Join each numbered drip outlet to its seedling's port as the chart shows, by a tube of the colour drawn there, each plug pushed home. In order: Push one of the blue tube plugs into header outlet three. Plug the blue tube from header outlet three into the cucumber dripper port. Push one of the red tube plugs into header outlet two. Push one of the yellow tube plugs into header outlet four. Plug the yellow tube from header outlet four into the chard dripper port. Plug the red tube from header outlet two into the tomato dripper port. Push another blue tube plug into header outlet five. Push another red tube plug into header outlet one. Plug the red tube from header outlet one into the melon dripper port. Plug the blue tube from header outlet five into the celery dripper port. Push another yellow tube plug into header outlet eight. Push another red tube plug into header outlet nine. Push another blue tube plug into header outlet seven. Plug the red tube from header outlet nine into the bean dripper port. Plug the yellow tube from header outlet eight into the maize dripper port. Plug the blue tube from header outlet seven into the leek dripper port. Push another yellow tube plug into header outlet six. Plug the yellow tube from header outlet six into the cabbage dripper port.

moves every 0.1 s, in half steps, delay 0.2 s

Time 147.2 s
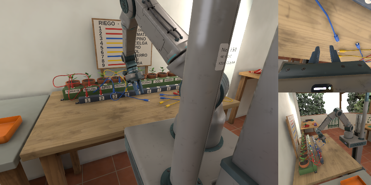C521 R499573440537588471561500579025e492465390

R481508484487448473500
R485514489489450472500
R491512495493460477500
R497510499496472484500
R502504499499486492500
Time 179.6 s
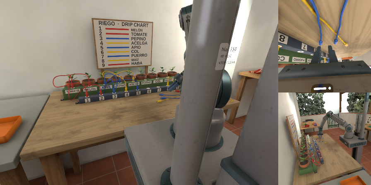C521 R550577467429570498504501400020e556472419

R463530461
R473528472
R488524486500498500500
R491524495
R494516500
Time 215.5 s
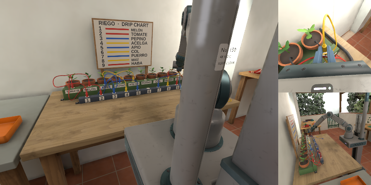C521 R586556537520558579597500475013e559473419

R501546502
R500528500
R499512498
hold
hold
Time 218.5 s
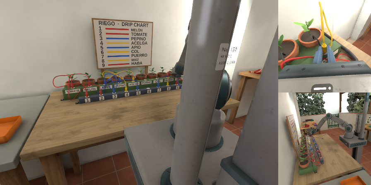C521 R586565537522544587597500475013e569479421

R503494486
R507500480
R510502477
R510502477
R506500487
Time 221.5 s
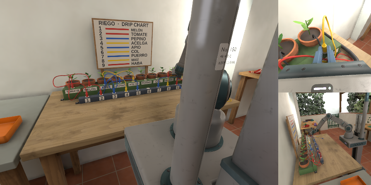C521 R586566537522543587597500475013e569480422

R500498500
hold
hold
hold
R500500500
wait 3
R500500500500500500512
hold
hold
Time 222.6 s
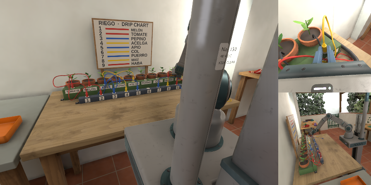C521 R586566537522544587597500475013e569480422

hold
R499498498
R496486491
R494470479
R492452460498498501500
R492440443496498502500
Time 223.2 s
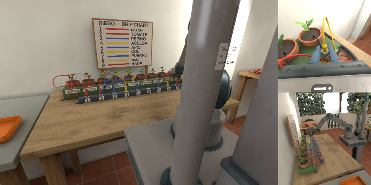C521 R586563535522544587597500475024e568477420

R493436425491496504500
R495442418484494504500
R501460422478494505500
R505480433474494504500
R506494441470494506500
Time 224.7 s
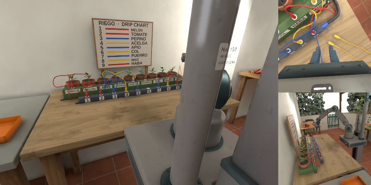C521 R587548489503597525599500487025e560452398

R506570450424498509500
R505578459419498509500
R503572471421498508500
R502554484436498507500
R501534493455500505500
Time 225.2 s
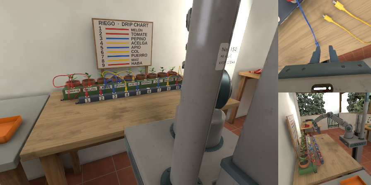C521 R589563476495592460599500489025e564474419

R501516497477500503500
R499508498492500501500
hold
R500502500
hold
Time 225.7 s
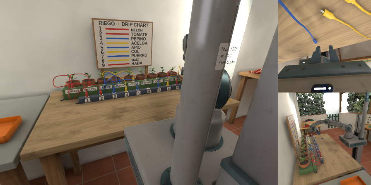C521 R589569475493577437599500489025e567500431

R497502497
R484502483500498500500
R471506466500494500500
R462516455500492500500
R458530450500492500500
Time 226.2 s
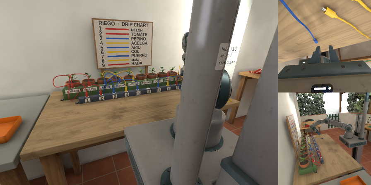C521 R586570471494577436600500491025e565494430

R458544450500494500500
R462552455500494500500
R475554471
R488550486500498500500
R496536495
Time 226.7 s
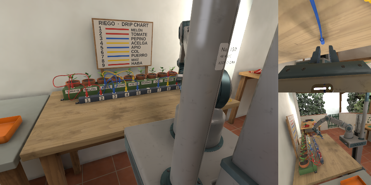C521 R577581460498577436600500497025e559487428

R499522498
hold
hold
R500504500500500500475
hold
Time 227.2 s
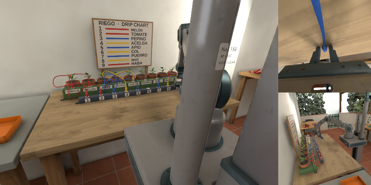C521 R576587459498577436600500497025e559489429

hold
hold
R500500500
R500486500502500499500
R499464498504500500500
R497428499514498498500
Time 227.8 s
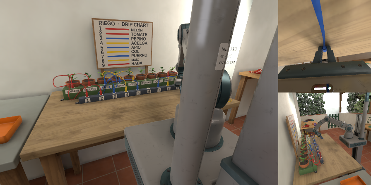C521 R576586459498577436600500497013e559488428

R496402502523496499500
R494382502534496499500
R489376505537496500500
R470378510539494501500
R447388517539494501500
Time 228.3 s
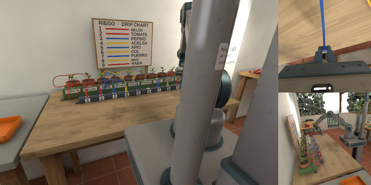C521 R575561460500590456600500500013e556464412

R424406525539494501500
R407422531539494501500
R395440538539494501500
R391452544540496503500
R391466555540496503500
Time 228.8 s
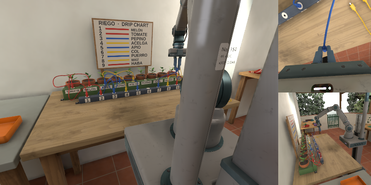C521 R555537467501599490600500505013e547446391

R393480567540494503500
R398496578540494503500
R403510585541494505500
R414524591541494505500
R424536595541494505500
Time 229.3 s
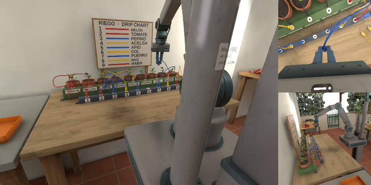C521 R527533484497597525600500510013e539445388

R438554598541494505500
R455570592541494505500
R477586565541494505500
R491592536539496506500
R499572509530496505500
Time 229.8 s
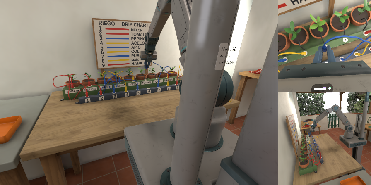C521 R513548507491582557599500515013e532453400

R504548498520498503500
R505522496512498502500
R503510497
hold
hold
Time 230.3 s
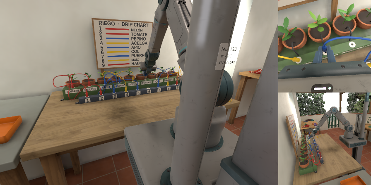C521 R512559508488571570599501517013e530457404

hold
R500516500
R500530500
R500530500
R500520500
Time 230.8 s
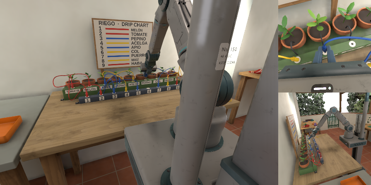C521 R513562508488571569599500517013e530458405

R500510500
hold
hold
R500512500
R500520500
R499524503
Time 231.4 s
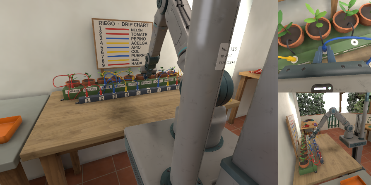C521 R513564508488571570599500517013e529459407

R499526503
R499526503
hold
hold
R500506500
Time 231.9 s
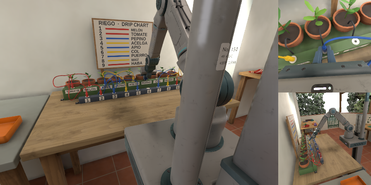C521 R513566508488570571599500517013e529461408

R500498500
R499496498
hold
hold
R500500500
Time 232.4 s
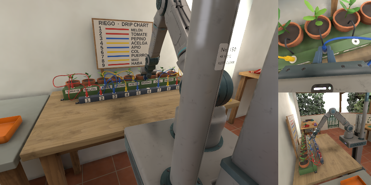C521 R513566508488571569599500517013e529460407

hold
hold
hold
R500500500500500500512
hold
hold
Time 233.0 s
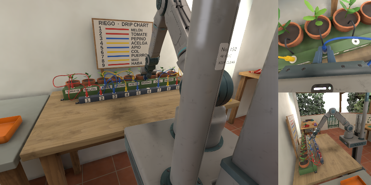C521 R513566508488571569599500517013e529460407

hold
R500494496
R502482488
R506466478497504499500
R518448465493512499500
R531442455484526498500
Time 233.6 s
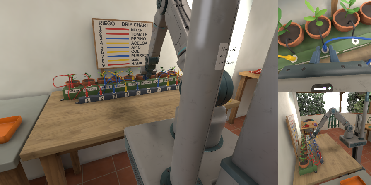C521 R513565507488571569599500517025e529459406

R551444451474542500500
R565456452467552503500
R573474462463558504500
R575490472462560507500
R575500476463560511500
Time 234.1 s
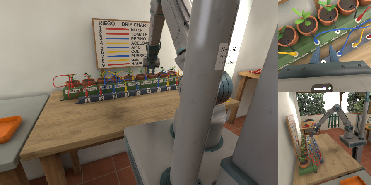C521 R524551495507584554599501485025e520450391

R576502475467558515500
R576500474469558519500
R574500474470558521500
R575502476471558525500
R575500476475558528500
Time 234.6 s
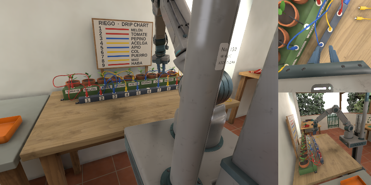C521 R542550489515596523581502441025e521454397

R575500476480558530500
R574500474483556533500
R574500474486556534500
R574500474488558535500
R574502474493558535500
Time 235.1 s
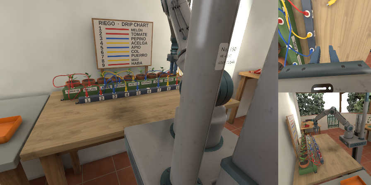C521 R563551482491600498536501407025e538459408

R574510474498558538500
R574526474502556538500
R572546475506556536500
R572564475508558536500
R566574477512558534500
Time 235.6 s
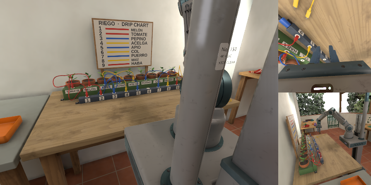C521 R582554475459591507484501401025e558462410

R553576483515556533500
R538566487518552527500
R520546492515540520500
R507524497509526511500
R500510500504512505500
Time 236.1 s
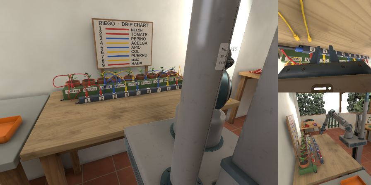C521 R596571471446575538442500418025e574468411

hold
hold
hold
R497506520
R495514541
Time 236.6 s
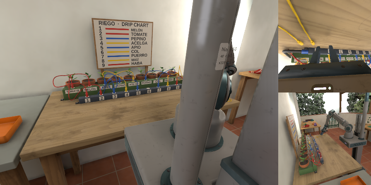C521 R597574470448571548433500426025e577468410

R493524557
R492528561
R492530561
R495532556500498500500
R497530540
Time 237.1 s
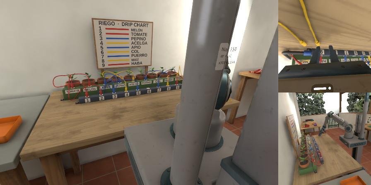C521 R595580484447571547433500426025e577477417

R500528522502500499500
R500520506
R500512500
hold
R500502500
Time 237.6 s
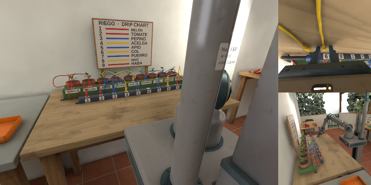C521 R595586490447570547434501425024e578483420

hold
hold
R500502500500500500475
hold
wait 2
R501494502e491500504
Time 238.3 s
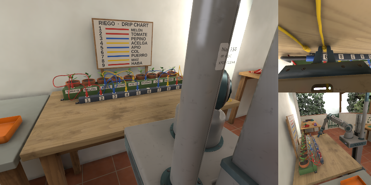C521 R595586489447570547434501425012e578483420

R500482504497498499500e487494501
R496460500495490493500e479478496
R491434484490476485500
R483428457484464476500
R472442425482456471500
R459462404482450466500
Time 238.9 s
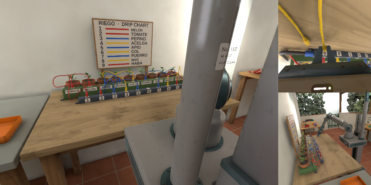C521 R594576488448576538443501418012e571476418

R448474398483448464500
R436482405487448462500
R423482417491448461500
R409482431495448461500
R398482446497448460500
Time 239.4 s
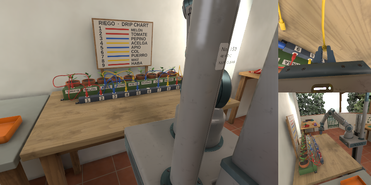C521 R581568464465594508483502401012e550458407

R392482462501450461500
R386482475506450461500
R386482490510448461500
R386482507513448462500
R391480529516450465500
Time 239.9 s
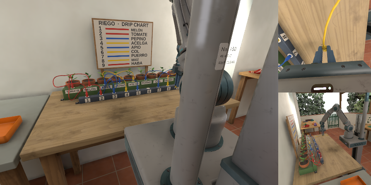C521 R554563454499600501529501404012e527447389

R401480549519450466500e417512467
R414482569522450469500e421522480
R425482587527450472500
R437490595530450473500
R445502598531450476500
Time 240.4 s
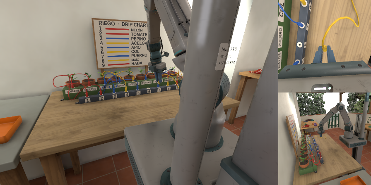C521 R530559463523595520565501424012e510449381

R457528585533450480500
R471556557534450482500
R486566525532456487500
R497552503525466492500
R507530495516480496500
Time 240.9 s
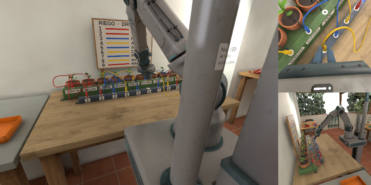C521 R516565485523577559593500464012e492462385

hold
R504504498
hold
hold
hold
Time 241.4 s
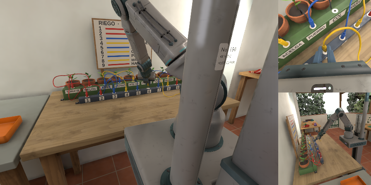C521 R516570485517571569597500476012e488465386

R500510500
R500520500
R500522500
R502516499
R502510499
hold
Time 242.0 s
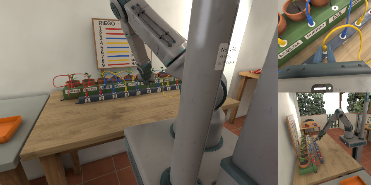C521 R516573485517571569597500476012e487467387

hold
hold
hold
R500512500
R500520500
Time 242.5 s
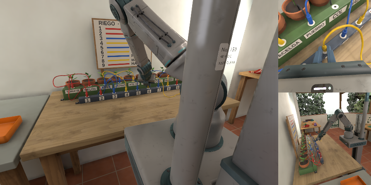C521 R516574485517570569597501476012e487468387

R501526502
R502528504
hold
hold
hold
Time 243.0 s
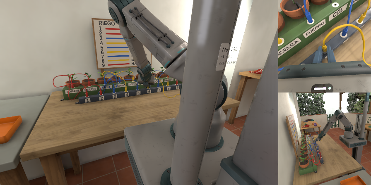C521 R516576485517569570597501476012e485470388

R500508500
R499498498
R499496498
hold
hold
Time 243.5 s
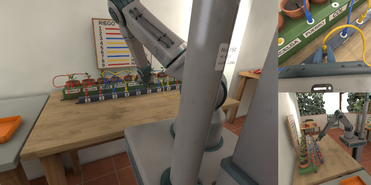C521 R516576485517570569597500476012e486470388

R500500500
hold
hold
hold
R499500498500500500512
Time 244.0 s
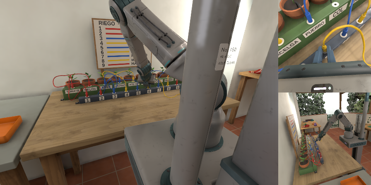C521 R516576485517571569597500476012e486469388

hold
hold
hold
R501494497
R498482490
R497464482496500502500
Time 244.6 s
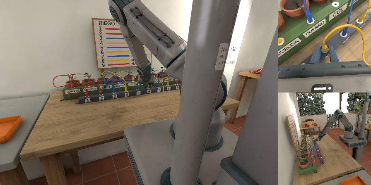C521 R516576485517571569597500476024e486469388

R502448473488498503500
R516442470476496505500
R531448475468492506500
R538454482464490508500
R545464488462488507500e643454518
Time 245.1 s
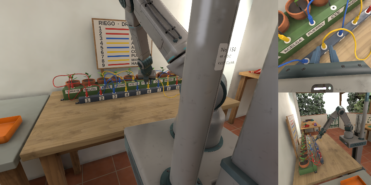C521 R517566479515577562597500477024e497457383

R548474496460486508500e611480524
R549488499457482507500
R558496505455478505500
R565500506452474504500
R569502506453470502500
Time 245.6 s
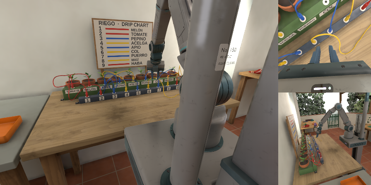C521 R528558477505594534599499488024e530447389

R572502507454466499500
R571500506457464496500
R572500507458460493500
R571502506461456490500
R571502506464454486500
